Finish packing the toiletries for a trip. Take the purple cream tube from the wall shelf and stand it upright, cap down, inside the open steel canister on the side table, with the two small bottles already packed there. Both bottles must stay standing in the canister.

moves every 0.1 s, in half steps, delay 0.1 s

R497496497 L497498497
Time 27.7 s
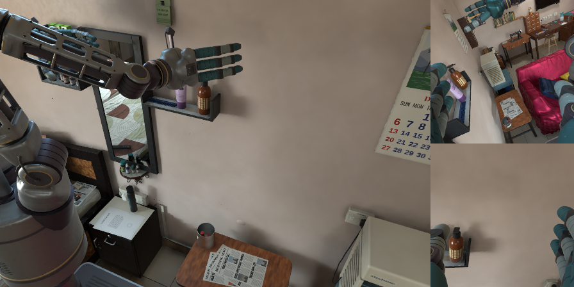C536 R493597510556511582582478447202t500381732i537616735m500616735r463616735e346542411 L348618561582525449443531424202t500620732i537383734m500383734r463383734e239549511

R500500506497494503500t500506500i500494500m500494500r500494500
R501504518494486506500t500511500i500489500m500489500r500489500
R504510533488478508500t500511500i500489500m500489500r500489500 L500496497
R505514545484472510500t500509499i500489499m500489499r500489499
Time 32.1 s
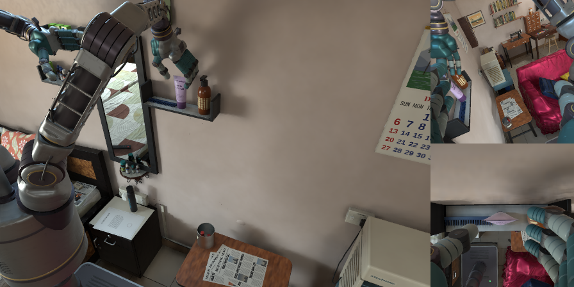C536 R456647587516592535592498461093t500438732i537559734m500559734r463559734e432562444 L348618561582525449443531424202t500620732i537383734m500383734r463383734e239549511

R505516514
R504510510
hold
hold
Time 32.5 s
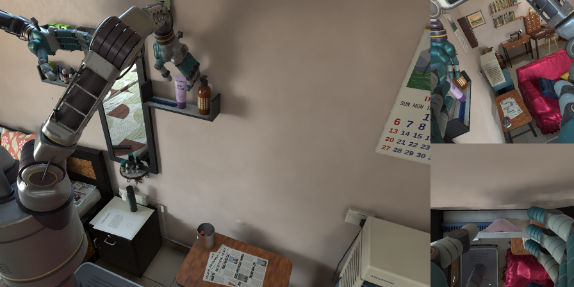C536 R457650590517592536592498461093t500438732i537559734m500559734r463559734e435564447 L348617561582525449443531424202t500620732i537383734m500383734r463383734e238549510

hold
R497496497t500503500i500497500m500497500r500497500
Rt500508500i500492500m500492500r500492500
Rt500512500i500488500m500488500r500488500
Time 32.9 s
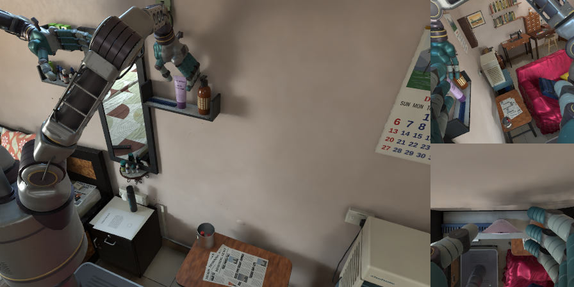C536 R457650590517592536592498461089t500440732i537557734m500557734r463557734e434564446 L348618561582525448443531424202t500620732i537383734m500383734r463383734e239549511

Rt500512500i500488500m500488500r500488500
Rt500506500i500496500m500496500r500496500
Rt500504500i500498500m500498500r500498500
Rt500508498i500496499m500496499r500496499
Rt500514497i500493499m500493499r500493499
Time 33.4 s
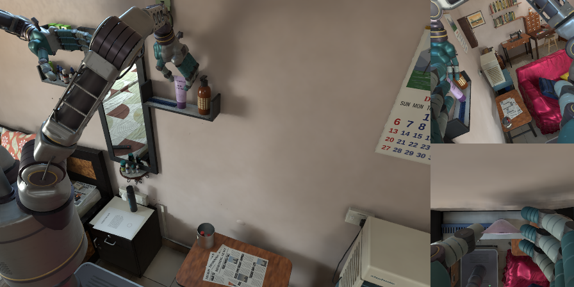C536 R457650590517592536592498461070t500450732i537548735m500548735r463548735e434564446 L348618561582525448443531424202t500620732i537383734m500383734r463383734e239549511

Rm500492499
R497490497t500512497i500494499m500489498r500494499
R499486496t500511498i500495499m500486498r500495499
R496478493m500485497
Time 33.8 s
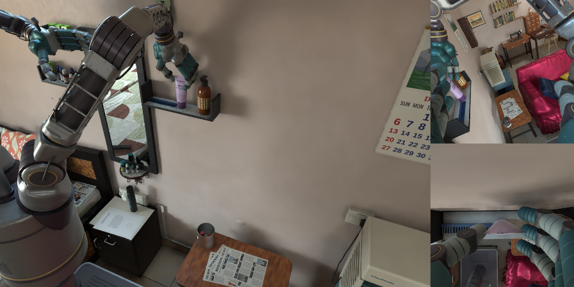C536 R457649590517592536592498461066t500455731i537540733m500549735r463540733e434564446 L348618561582525449443531424202t500620732i537383734m500383734r463383734e239549511

R495474491t500511498i500497500r500497500
R496480493t500510498m500484497
R497488494t500509498i500499500m500487498r500499500
Rt500507499i500501500m500488498r500501500
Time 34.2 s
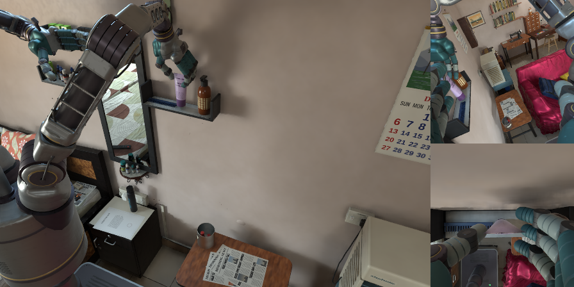C536 R456646589517592537592498461066t500455731i537537733m500550735r463537733e433563445 L348617561582525448443531424202t500620732i537383734m500383734r463383734e239549511

Rt500505500i500502501r500502501
Rt500504500i500503501m500489499r500503501
hold
Rt500504499i500502500m500491498r500502500
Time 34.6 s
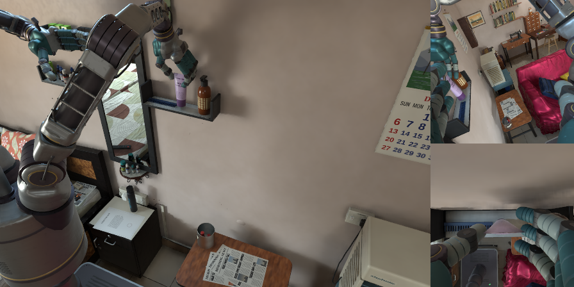C536 R457646589517592536592498461067t500454732i537539734m500549735r463539734e433563445 L348618561582525449443531424202t500620732i537383734m500383734r463383734e239549511

Rt500503499i500502500m500492498r500502500
Rt500502499i500502500r500502500
Rt500503499
Rt500507499i500499500m500490498r500499500
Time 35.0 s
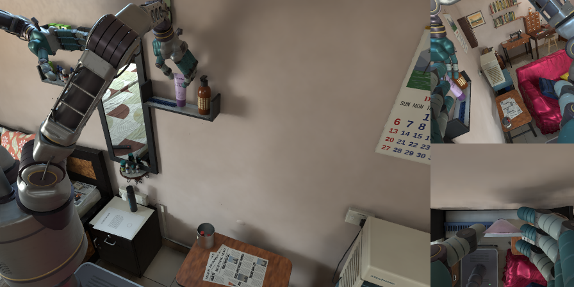C536 R456646589517592536592498461067t500452732i537541734m500548735r463541734e433563445 L348618561582525449443531424202t500620732i537383734m500383734r463383734e239549511

Rt500511498i500497500m500489498r500497500
R495494491t500513497i500496499m500488498r500496499
R491492479e497496489
R484490460t500509498i500499500m500489498r500499500e482484470
R479492437t500506499i500501501m500489498r500501501e459470454
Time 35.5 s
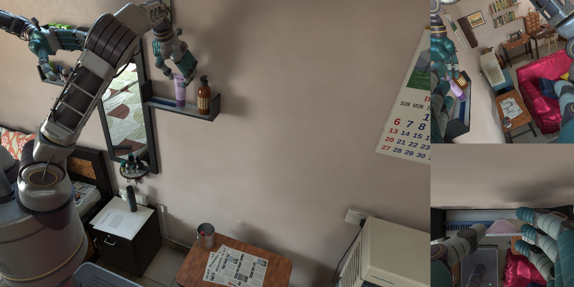C536 R456646587517592536592498461066t500455732i537537733m500549735r463537733e430561442 L348618561582525448443531424202t500620732i537383734m500383734r463383734e239549511

R478502425t500505499i500502501m500490498r500502501e439460448
R481514419t500503499e428456450
R485526420t500502499i500502500m500491498r500502500
R492546422i500502500r500502500
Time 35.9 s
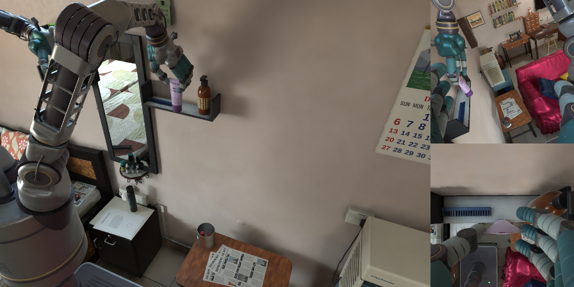C536 R452648572518591538592498462067t500453732i537539734m500549735r463539734e412550430 L348617560582525448443531424202t500620732i537383734m500383734r463383734e239549511

R499566424497500503500t500504499m500491498
R506580428t500508499i500499500m500490498r500499500
R511588437t500512498i500497499m500488498r500497499
R517592445t500513498i500496499r500496499
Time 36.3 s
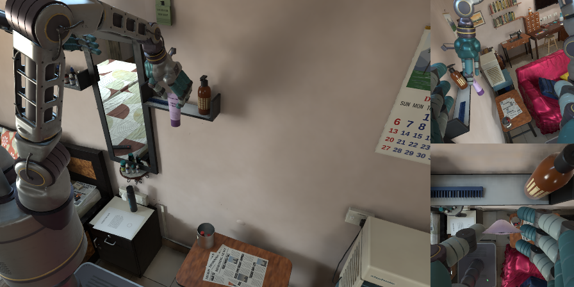C536 R453664558517591537592498462067t500453732i537540734m500548735r463540734e397544430 L347618561582525448443531424202t500620732i537383734m500383734r463383734e239549511

R521596452t500511498
R524598458t500508498i500499500m500489498r500499500
R525600465t500505499i500502501m500489498r500502501
R528598471t500503499i500503501m500490498r500503501
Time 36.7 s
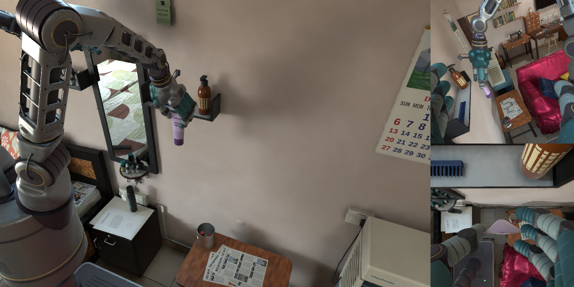C536 R458685550516592536592499462066t500454732i537537733m500549735r463537733e411549428 L348618561582525449443531424202t500620732i537383734m500383734r463383734e239549511

R526598478t500502500i500503501m500491499r500503501e601554495
R529600481i500503500m500492498r500503500e598558504
R529600484e590558513
R530600488i500501500r500501500e582556522
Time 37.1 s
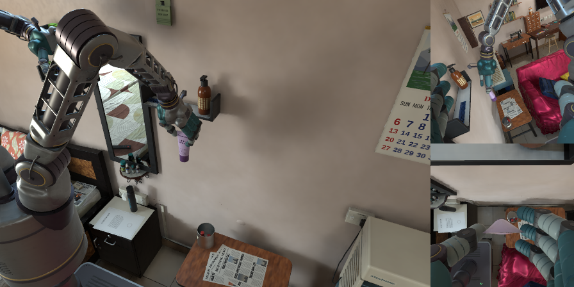C536 R464707546515592536593499462067t500452732i537540734m500548735r463540734e430561428 L348618561582525449443531424202t500620732i537383734m500383734r463383734e239549511

R530598491t500506499i500499500m500491499r500499500e576558527
R531600492502498496500t500509498i500498500m500490498r500498500e574562531
R534598495502496496500e571566531
R534598498500496497500t500508498m500491498e570572533
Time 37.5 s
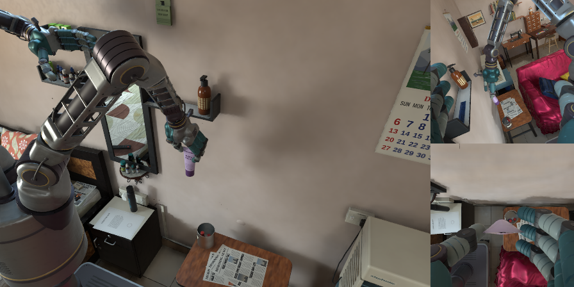C536 R471730544515592537593499464066t500453732i537540734m500548735r463540734e446574433 L348617561582525449443531424202t500620732i537383734m500383734r463383734e239549511

R534598498500496497500t500506499e569578531
R532598502500496497500t500505499i500501500m500491499r500501500e566582528
R532600502500496497500e565588524
R532600505502496496500t500504499m500492498
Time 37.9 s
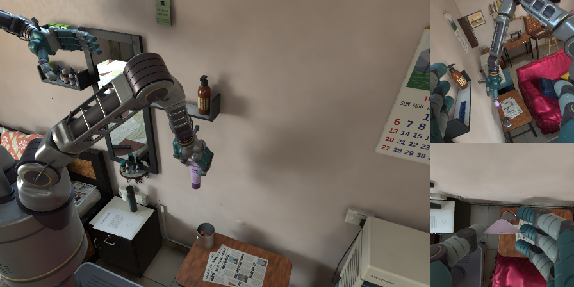C536 R478752545513592537595500468067t500453732i537540734m500548735r463540734e460591438 L348618561582525449443531424202t500620732i537383734m500383734r463383734e238549511

R532598508502496496500m500492498
R530600508500496497500
R528600509500494497500t500506499m500490498
R527602508503494497500t500507499i500499500r500499500
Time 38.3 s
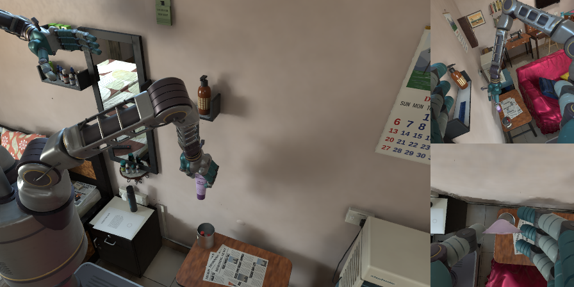C536 R484774546511592537596500471067t500453732i537540734m500548735r463540734e471610443 L348617561582525449443531424202t500620732i537383734m500383734r463383734e238549510

R524602508503496497500
R521604505502496496500
R517602506502496496500m500491499
R514598506502496496500t500506499
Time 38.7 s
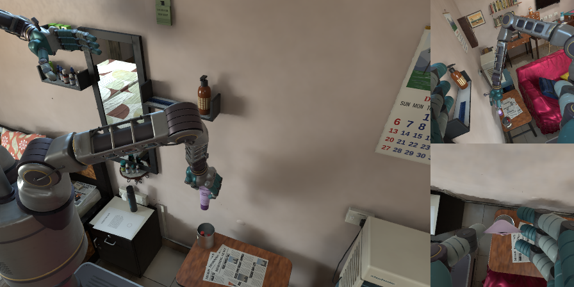C536 R489797548510592538597500476067t500453732i537539734m500548735r463539734e477632445 L348617561582525449443531424202t500620732i537383734m500383734r463383734e238549510

R508592506t500505499i500501500r500501500e517600509
R504578504t500504499m500492498e513590505
R503562503500500497500t500503499e509578497
R503542500i500501500r500501500e506564492
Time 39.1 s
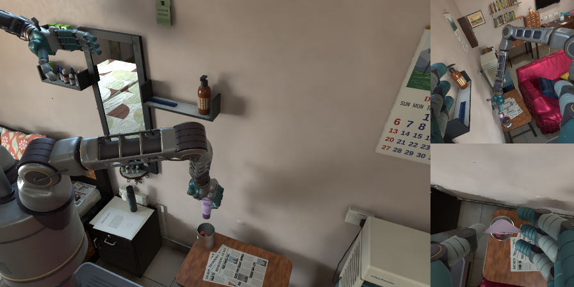C536 R491816549509592539598500478067t500453732i537540734m500548735r463540734e480648447 L348617561582525449443531424202t500620732i537383734m500383734r463383734e239548511

R499530499t500505499m500491498e503544494
R499510501t500507499i500499500r500499500e502526496
Rt500510498i500498500m500490498r500498500e500512500
Le504500510
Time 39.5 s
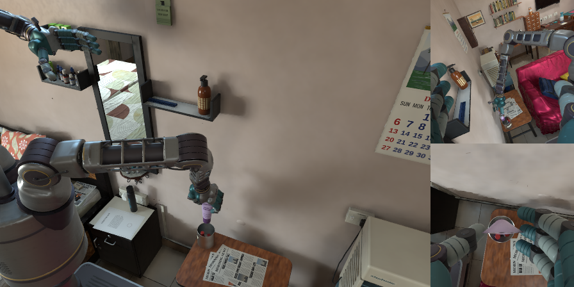C536 R491822549509592539598499478067t500452732i537540734m500547735r463540734e480654446 L348618561582525449443531424202t500620732i537383734m500383734r463383734e238550510

Rt500509498
Rt500507499m500491499
Rt500505499i500501500r500501500
R497496500501500499500t500504499i500502500m500492498r500502500
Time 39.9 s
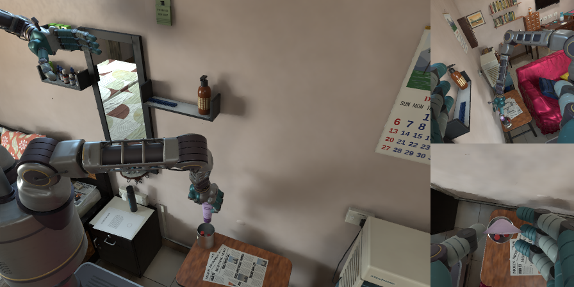C536 R491822549510592539598499478067t500453732i537539734m500548735r463539734e480654446 L348618561582525448443531424202t500620732i537383734m500383734r463383734e239549511

R494500497t500503499m500492498
R490510493i500502500r500502500
R487524493t500504499m500491498
R489540494t500508499i500499500m500490499r500499500
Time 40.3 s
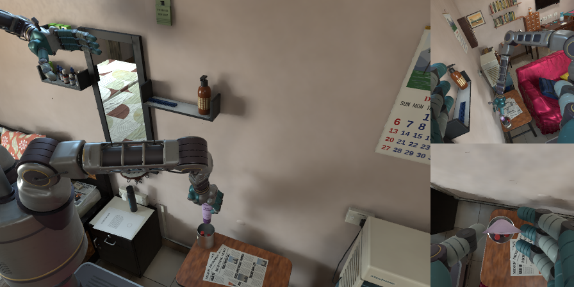C536 R491824548510592539598499478067t500452732i537541734m500548735r463541734e481658444 L348617561582525449443531424202t500620732i537383734m500383734r463383734e239549511

R490552496t500511498i500497499m500489498r500497499
R494556497t500512497i500496499m500488498r500496499e497560508
R497554497t500510498i500498500m500489498r500498500e495558513
R497554500t500507498m500490498e494560511
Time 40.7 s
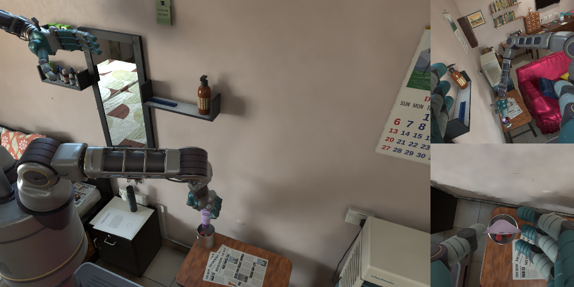C536 R490836548510592539598499478066t500454732i537538733m500548735r463538733e480669446 L348618561582525449443531424202t500620732i537383734m500383734r463383734e239549511

R499554499t500505499i500501500m500490498r500501500e491562505
R497556497t500504499i500502500m500491498r500502500
R497554500t500503499
R497558500t500503500
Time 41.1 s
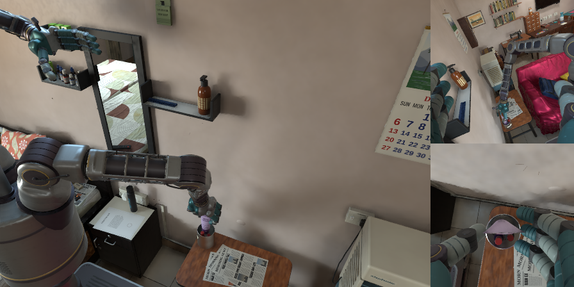C536 R490849548509592539598499478067t500453732i537539734m500548735r463539734e478680448 L348617561582525449443532424202t500620732i537383734m500383734r463383734e239548511

R497554500t500505499m500490498
R499550499t500509498i500499500m500489498r500499500
R497540497t500510498i500498500r500498500
R497528497e491532514
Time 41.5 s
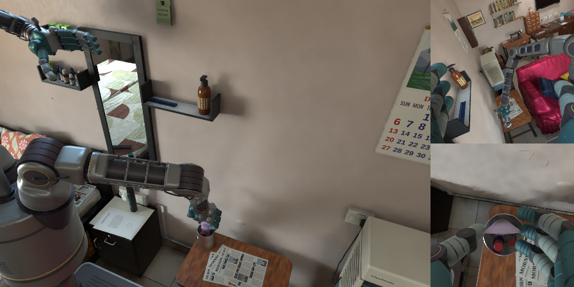C536 R489861548509592539598500478066t500453732i537539734m500548735r463539734e475691449 L348618561582525449443531424202t500620732i537383734m500383734r463383734e239548511

R499518499i500499500r500499500e493522510
R499512499t500507499i500501500m500490498r500501500
R499506499t500505499m500491498
Rt500504499i500502500r500502500
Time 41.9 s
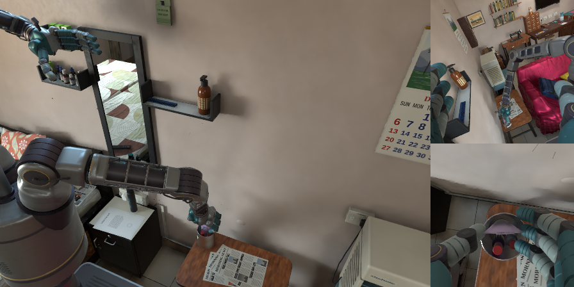C536 R490866548510591539598499478066t500453732i537538734m500548735r463538734e474694450 L348617561582525449443531424202t500620732i537383734m500383734r463383734e239549511

hold
Rt500505499m500491498
R497500497t500508498i500499500m500490498r500499500
R497500497t500505499i500499500m500495499r500499500
Rt500501500i500499500m500499500r500499500
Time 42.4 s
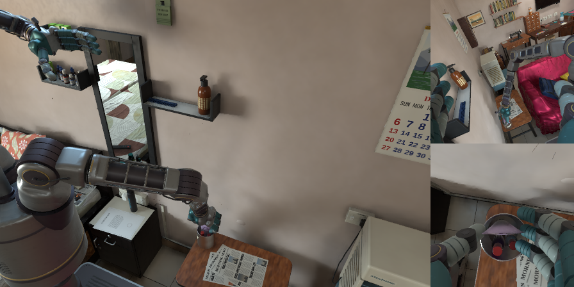C536 R490866548510591539598499478066t500453732i537539734m500547735r463539734e474695450 L348618561582525449443531424202t500620732i537383734m500383734r463383734e239549511

Rt500499500i500501500m500501500r500501500
Rt500498500i500503500m500501500r500503500
Rt500497500i500504500m500502500r500504500
Rt500497500i500504500m500503500r500504500
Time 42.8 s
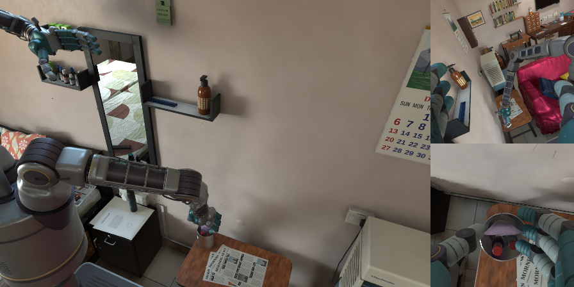C536 R490866548510592539597499478070t500451732i537541734m500549735r463542734e474695450 L348618561582525449443531424202t500620732i537383734m500383734r463383734e239549511

Rt500492500i500511500m500508500r500511500
Rt500488500i500515501m500512500r500515501
Ri500513501m500508500r500513501
Rt500494500m500503500r500511501
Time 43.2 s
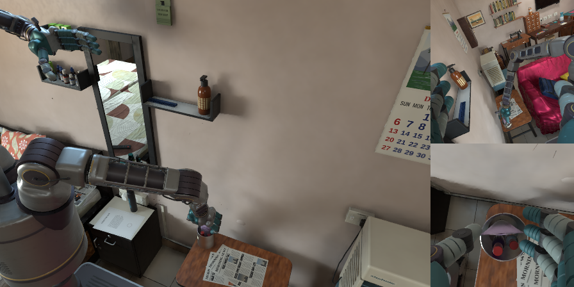C536 R489866548510591539597499478090t500441732i537555735m500559735r463551734e474695450 L348617561582525449443531424202t500620732i537383734m500383734r463383734e239549511

Ri500503500r500510501
Rt500499500i500502500r500510501
R500492497r500510501
R499480496r500509501
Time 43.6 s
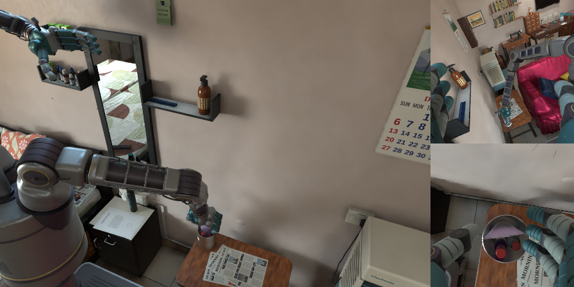C536 R489866548510592539597499478092t500439732i537558735m500559735r463558734e474695450 L348618561582525449443531424202t500620732i537383734m500383734r463383734e239549511

R497460491t500495500i500505500m500504500r500512500
R493438484t500490500i500510500m500509500r500509500
R492420477t500485500i500515500m500515500r500510500e519436471
R488412467t500482500i500517500m500517500r500512500
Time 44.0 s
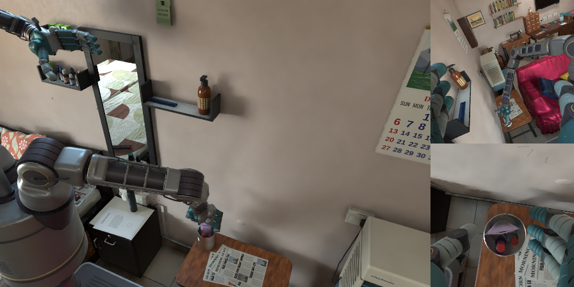C536 R489855545511591539597498477108t500431732i537567735m500567735r463570735e477687442 L348617561582525448443531424202t500620732i537383734m500383734r463383734e239549511

R488406462t500481500i500518500m500518500r500515500
R487410454t500480500i500518500m500518500r500517500
R485420456t500482500i500518500m500518500r500518500e511418471
R484434460t500482500i500518500m500518500r500518500e506430478
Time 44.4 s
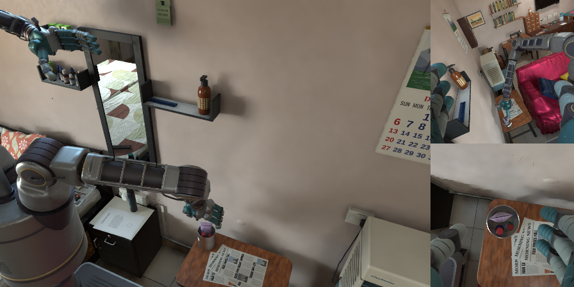C536 R487837536512591539597497477153t500409732i537590735m500590735r463590735e480672430 L348617560582525448443531424202t500620732i537383734m500383734r463383734e239549511

R488448467t500484500i500518499m500516499r500516499
R491464476t500482500i500517499m500512500r500513500
R493480484t500486501i500509501m500514500r500515500
R496488493i500508501m500512500r500511500
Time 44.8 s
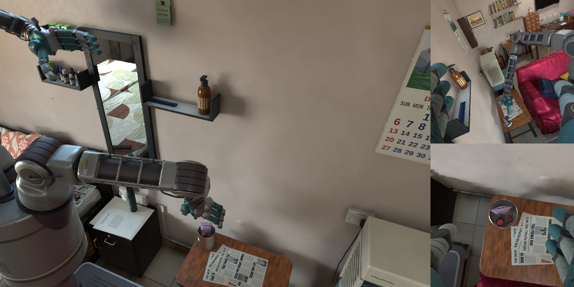C536 R486829531511591539597498477192t500388733i537611735m500609735r463610735e480664425 L348618561582525448443531424202t500620732i537383734m500383734r463383734e239548511

Ri500506500
Rt500494499
Rt500495499
hold
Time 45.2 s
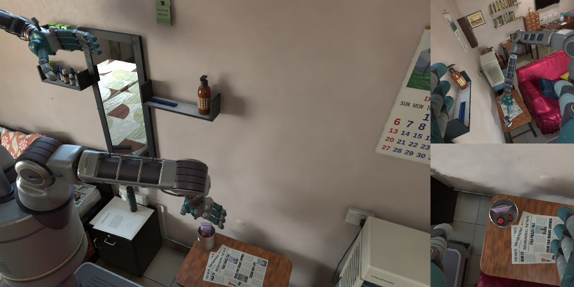C536 R486829531510591539597499478202t500381732i537616735m500617735r463616735e480663425 L348618561582525448443531424202t500620732i537383734m500383734r463383734e239548511

hold
R496496501
hold
hold
R497494500
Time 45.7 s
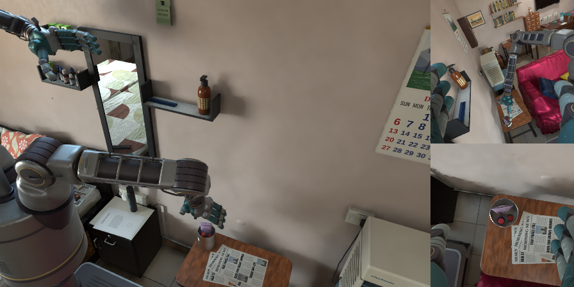C536 R486829531510592539597499478202t500380732i537617735m500617735r463616735e480663426 L348618561582525449443531424202t500620732i537383734m500383734r463383734e239548511

hold
R497496500
hold
hold
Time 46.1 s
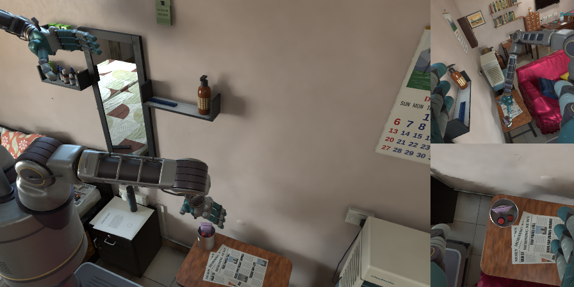C536 R486829531510592539597499478202t500380732i537617735m500617735r463616735e480663426 L348618561582525449443531424202t500620732i537383734m500383734r463383734e239548511

hold
hold
hold
hold
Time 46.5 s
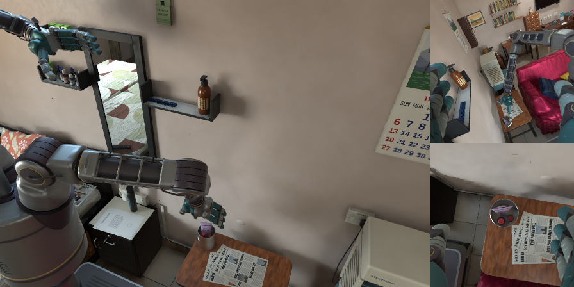C536 R486829531510592539597499478202t500380732i537617735m500617735r463616735e480663426 L348618561582525449443531424202t500620732i537383734m500383734r463383734e239548511

hold
hold
hold
hold
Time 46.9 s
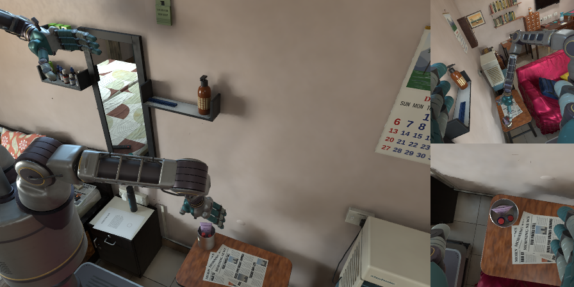C536 R486829531510592539597499478202t500380732i537617735m500617735r463616735e480663426 L348618561582525449443531424202t500620732i537383734m500383734r463383734e239548511

done
